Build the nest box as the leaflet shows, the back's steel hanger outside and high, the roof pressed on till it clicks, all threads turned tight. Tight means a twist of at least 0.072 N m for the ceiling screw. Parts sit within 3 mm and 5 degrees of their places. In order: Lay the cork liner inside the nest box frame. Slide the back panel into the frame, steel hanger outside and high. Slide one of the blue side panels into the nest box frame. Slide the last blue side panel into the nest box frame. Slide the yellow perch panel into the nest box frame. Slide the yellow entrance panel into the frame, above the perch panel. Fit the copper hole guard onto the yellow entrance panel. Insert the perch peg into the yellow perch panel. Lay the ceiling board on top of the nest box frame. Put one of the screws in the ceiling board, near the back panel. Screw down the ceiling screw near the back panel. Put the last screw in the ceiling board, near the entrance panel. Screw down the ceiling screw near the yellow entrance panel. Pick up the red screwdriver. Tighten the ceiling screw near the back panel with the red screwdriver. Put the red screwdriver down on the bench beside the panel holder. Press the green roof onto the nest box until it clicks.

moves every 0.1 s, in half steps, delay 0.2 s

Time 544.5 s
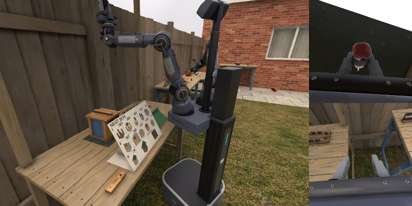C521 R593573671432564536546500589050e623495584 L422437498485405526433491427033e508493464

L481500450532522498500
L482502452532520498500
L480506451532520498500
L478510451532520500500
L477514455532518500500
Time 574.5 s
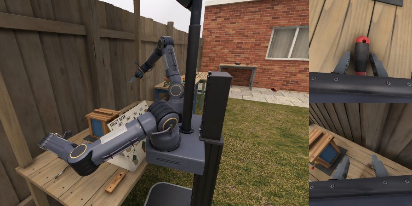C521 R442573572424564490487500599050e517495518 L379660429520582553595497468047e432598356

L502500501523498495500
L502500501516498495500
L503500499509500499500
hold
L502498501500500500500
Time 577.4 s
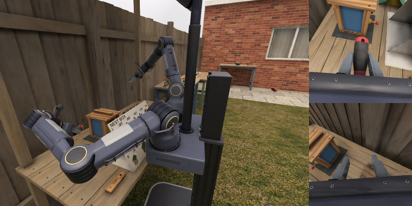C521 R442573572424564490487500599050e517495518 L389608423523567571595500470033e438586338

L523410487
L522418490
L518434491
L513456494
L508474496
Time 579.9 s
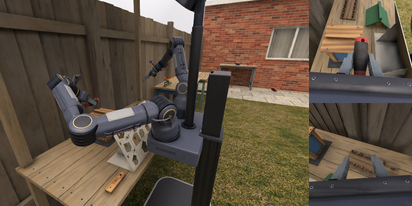C521 R479573601424564505506500600050e542495534 L405581459536567565588499453033e432571366

B491455427
B491457431
B492463439
B494468447
B495473456
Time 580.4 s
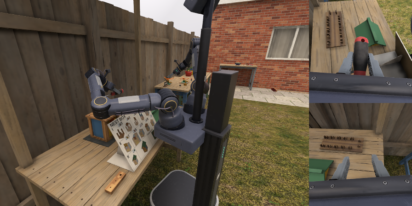C521 R542573631428564525533500594050e584495549 L432580515552567553572499430033e433571418

B497481470
B498489482
hold
hold
hold
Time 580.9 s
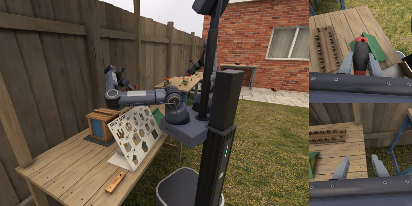C521 R578573639432564536546500589050e607495551 L452580540559567545561499420033e438571444

hold
hold
hold
hold
L495498503494492500500
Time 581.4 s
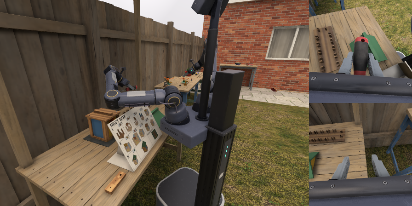C521 R578573639432564536546500589050e607495551 L452581540559567545561500420033e438571444

L489498509489484501500
L484500516485478501500
L479502518480474502500
L477506518476472503500
L475510517478470503500
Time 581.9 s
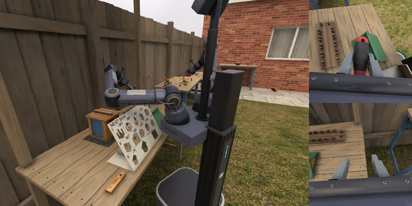C521 R578573639432564536546500589050e607495551 L450581542555570546569494427033e438567445

L474514515480468502500
L474518515480466504500
L472522514482468505500
L471522512482468505500
L471524512482466505500
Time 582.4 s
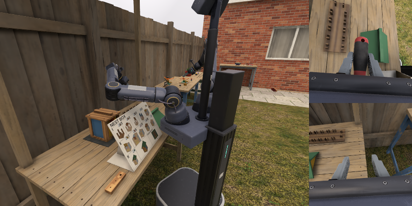C521 R577573639432564536546500589050e607495551 L442585547540581544587482453033e439559449

L470526509483466507500
L470526509487466508500
L468526507487466508500
L468526507487466508500
L467528506489466509500
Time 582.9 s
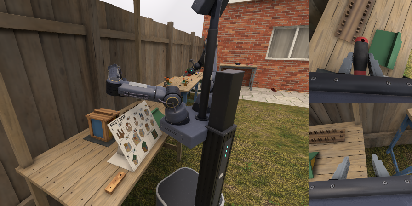C521 R578573639432564536546500589050e607495551 L434592551522589540597482486033e439553452

L467530506490466511500e502498513
L465530505492464512500e501498515
L465532503494464513500
L463532503496466513500
L463534505499466515500
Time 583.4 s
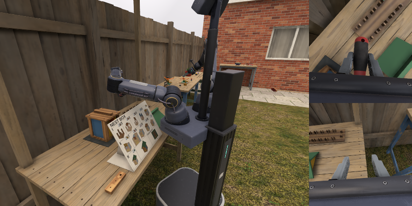C521 R578573639432564536546500589050e607495551 L424601553502594534597491520033e440551456

L465534505501466515500
L465536505501466515500
L462538507505468516500
L461542508508468520500
L463544509510468520500
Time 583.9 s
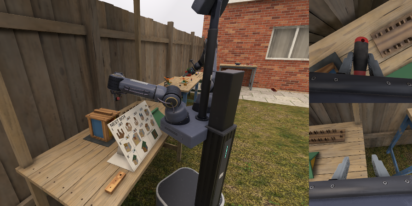C521 R578573639432564536546500589050e607495551 L413611554478593529586504551033e441550460

L467546510513470519500
L468552513517472518500e497534522
L467560517521474519500e496548520
L472566520523478520500e497556522
L481574521524482516500e498568518
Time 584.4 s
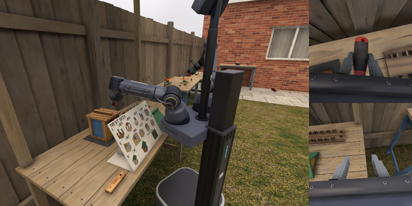C521 R578573639432564536547500589050e607495551 L403624557454584529566510575033e440555465

L488580523525486512500
L492568518520492511500
L497550510513496506500
L499526502508498502500
hold
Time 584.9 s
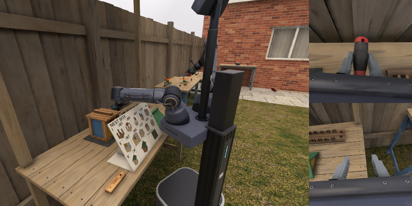C521 R578573639432564536547500589050e608495551 L398644564438569537553502585033e440573470

L501498498
hold
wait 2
L501496498
hold
hold
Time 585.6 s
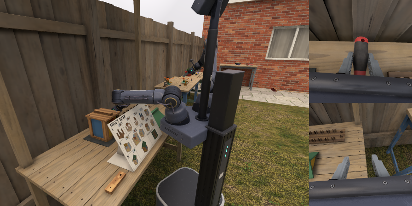C521 R578573639432564536546500589050e608495551 L397648564437567539552500585033e440576470

hold
L501516498
L501534498
L501540498
L501534498
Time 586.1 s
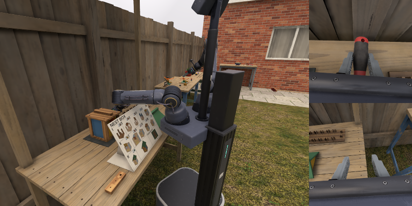C521 R578573639432564536546500589050e608495551 L397650564437567539552500585033e440577470

L501528498
L501518498
L503514499
L501512498500500500516
hold
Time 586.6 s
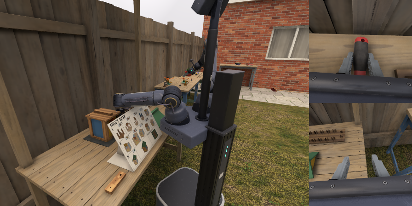C521 R578573639432564536546500589050e608495551 L397659564437567539552500585033e442583472

hold
L503498499
hold
hold
hold
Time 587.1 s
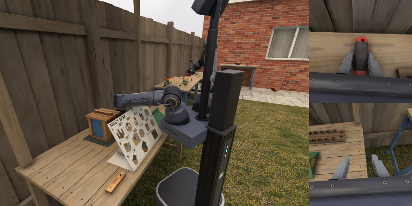C521 R578573639432564536546500589050e608495551 L397660564437567539552500585034e442584472

hold
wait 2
L501478498
L501454498
L501438498
L507432498500502500500
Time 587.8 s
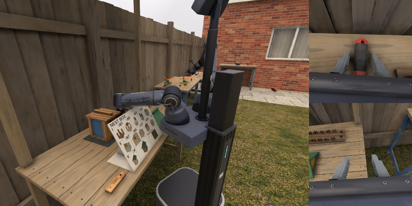C521 R578573639432564536546500589050e608495551 L397657564437567539552500585049e442583472

L528432497497514495500
L551440493494526492500
L564448491492532491500e493448462
L572456492492534491500e497450465
L574464493492536491500e500446473
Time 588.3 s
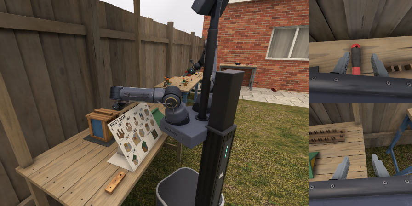C521 R578573639432564536546500589050e608495551 L405640563445570545563500578049e439569466

L575466491490536492503e503448478
L578468487490536492500e504454480
L580472488490534492500e506458487
L580476488490534492500e507462492
L582478489489536494500e507466492
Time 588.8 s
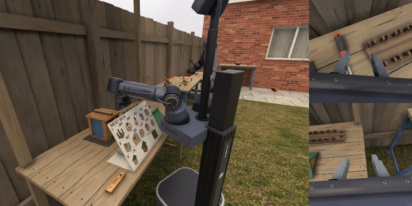C521 R578573639432564536546500589050e607495551 L425631561466578553585500553049e439555459

L580480486489536496500e508472496
L582484487487534496500e506478500
L583486485487534496500
L581488484489534496500
L583490483488536498500
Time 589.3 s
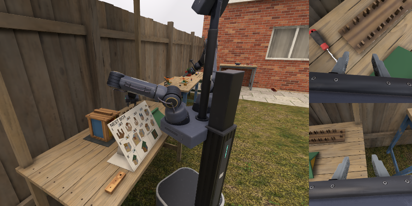C521 R578573639432564536546500589050e607495551 L447626558488585551597501523052e442546457

L581492482487536500500
L581494484487534500500
L581496482487534500500
L581498482489536501500e502506526
L581498482489534503500e501508530
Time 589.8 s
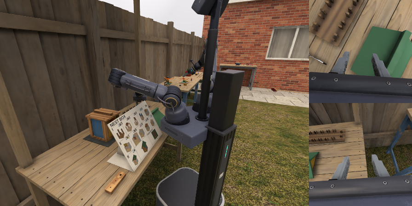C521 R578573639432564536546500589050e607495551 L470624554504591542599501490052e443542460

L575498482489532503500e505502535
L568498484489530503500e507500536
L554500488493524502500
L539500490495518503500
L519500494
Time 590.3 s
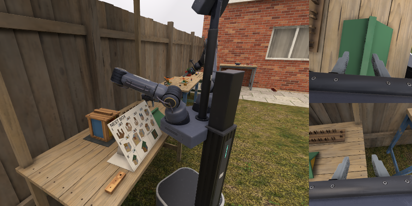C521 R578573639432564536546500589050e607495551 L490623550513595530592500460052e444542468

hold
hold
hold
L500516500
L501536503
L503544505
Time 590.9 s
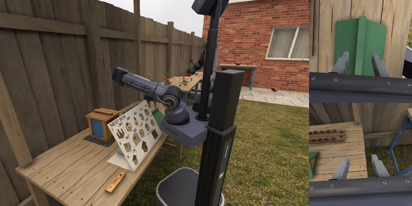C521 R578573639432564536546500589050e607495551 L494624549514595528589500455052e445542471

L503544505501500498500
L503544505
L503540505500500500500
L502532501
L501522498
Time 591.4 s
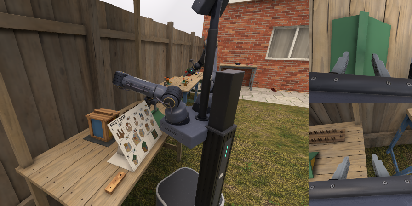C521 R578573639432564536546500589050e607495551 L494635551514595528589500455052e444549476

L501512498
hold
hold
L501498498500500500460
L501498498500500500460
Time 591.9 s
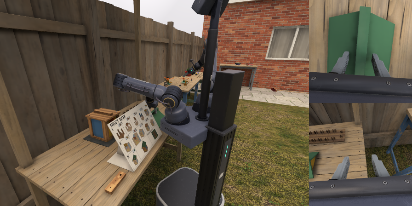C521 R578573639432564536546500589050e607495551 L494641552514595527589500455052e444552478

L501498498500500500460
hold
L501500498500500500460
L501500498500500500467e495510496
Le498508499
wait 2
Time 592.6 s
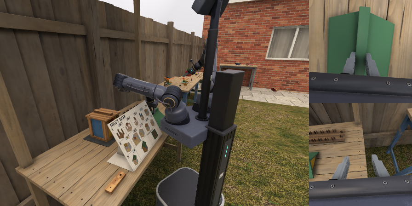C521 R578573639432564536546500589050e607495551 L494641552514595527589500455022e444553478

hold
hold
hold
L501476498
L498450499500498500500
L487430508502490501500
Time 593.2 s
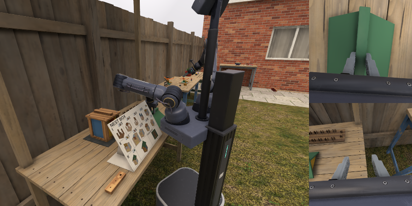C521 R578573639432564536546500589050e607495551 L494640551514595527589499455022e444553478

L474420515502480501500
L460418525500472500500e507460484
L453424529500464500500
L448432529502462501500
L447432527502464501500
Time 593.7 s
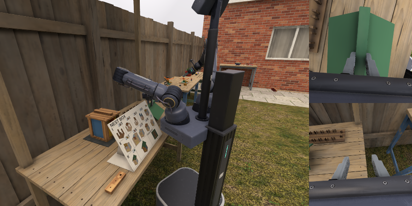C521 R578573639432564536546500589050e607495551 L487621556509595529596499471022e446542474

L445432526502462501500
L443432526502462501500
L442434523500462500500
L439434520500462500500
L436436517501462503500
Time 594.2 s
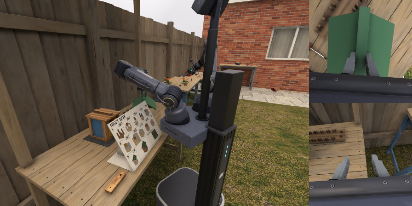C521 R578573639432564536546500589050e607495551 L472604563498595531600499508022e450532472

L433438512501462503500e509486505
L430440507500462500500e507490504
L428446502500464500500
L427452491502464501500
L425456478502462501500
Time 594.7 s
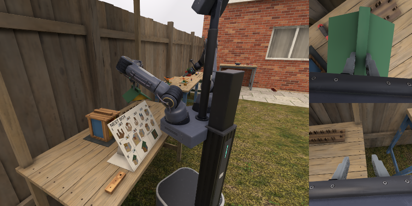C521 R578573639432564536546500589050e607495551 L453587567487595527590500543022e453527473

L429466460499462502500
L436480445499462502500
L451494429500462500500
L468504418500462500500
L486512415499464502500
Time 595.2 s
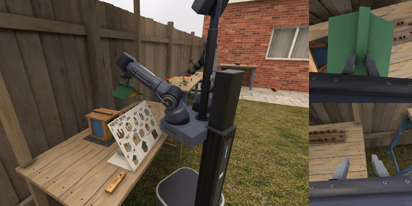C521 R578573639432564536546500589050e607495551 L435579558478595521569500572022e455522468

L500514422500468500500
L505512439500474500500
L506508456500482500500
L504502476500492500500
hold
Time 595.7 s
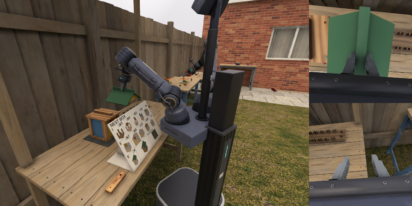C521 R578573639432564536546500589050e607495551 L432583538472595514544500590022e458514454

hold
hold
L486498479
L468498456e500502468
L453498436500498500500
L443498424
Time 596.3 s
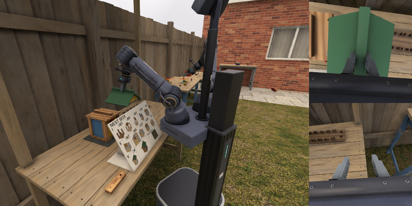C521 R578573639432564536546500589050e607495551 L431584535472595513543500590022e460513451

L436498418
L435500416
L436500418
L434500418
L443502424e499510464
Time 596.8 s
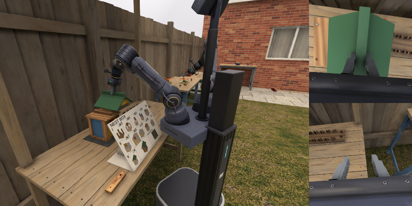C521 R578573639432564536546500589050e607495551 L415585515472595513542500591022e463512437

L450506433
L470520457
L490532484
L501532498
L503522499
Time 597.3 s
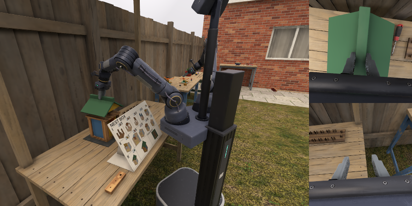C521 R577573639432564536546500589050e607495551 L401588497472595513542500591022e463514428

L503518499
L503516499
L503508499
hold
hold
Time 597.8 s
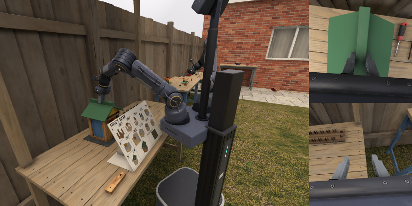C521 R577573639432564536546500589050e607495551 L400595496472595513542500591022e461517428

hold
L503496499
hold
hold
L504496499
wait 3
L503502499
L503510499
L503514499
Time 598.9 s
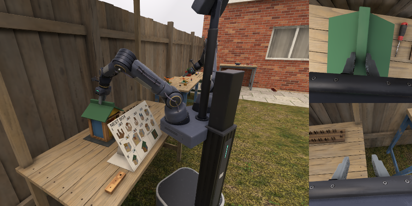C521 R577573639432564536546500589050e607495551 L401596496472595513542500591022e461516428

L503512499
L503518499
L503522499
L503524499
hold
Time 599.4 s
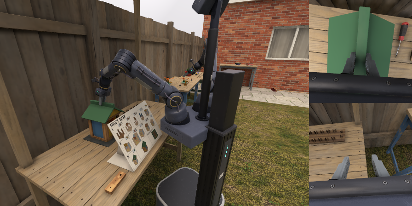C521 R578573639432564536546500589050e607494552 L401598496472595513542500591022e460517428

hold
L503516499
L503508499
L503500499
L503494499
L503492499
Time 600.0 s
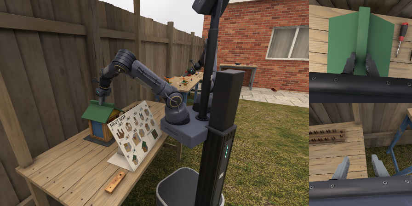C521 R578573639432564536546500589050e607495552 L401598496471595513542500591022e460517428

hold
hold
hold
L503494499499500497529
hold
hold
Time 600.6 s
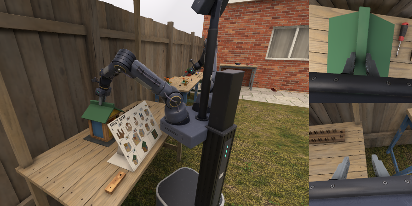C521 R577573639432564536546500589050e607495551 L401598496471595513542500591022e461517428

hold
hold
hold
hold
L503500499500500500500
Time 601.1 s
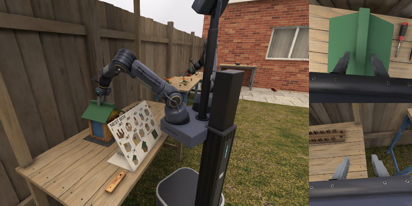C521 R578573639432564536546500589050e607494551 L401597496472595513542500591051e460517428

L503486499
L503460499
L502440501501496503500
L503436503505490510500
L504444508507484517500
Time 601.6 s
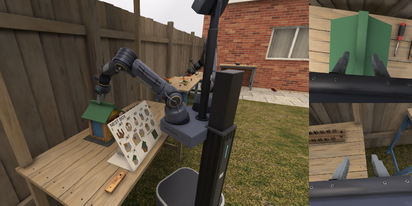C521 R577573639432564536546500589050e607495551 L401592497472595513541500591051e462515428

L505462510508480521500
L505474512508476526500
L503478511508476528500
L505476510506476527500
L505476510506474527500
